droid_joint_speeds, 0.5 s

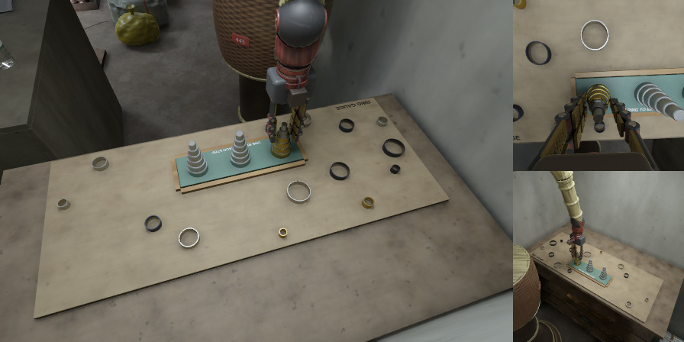R joints -34 24 44 94 0 18 -13, 433 271 99, 0 0 -100, 73 -68 0, 42. Torso joints 417. Camera 887 446 635, -50 -27 -83, -51 86 3

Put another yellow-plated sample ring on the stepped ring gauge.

[-0.02, -0.20, -0.08, 0.11, 0.00, 0.17, 0.02, 0.68, 0.000]
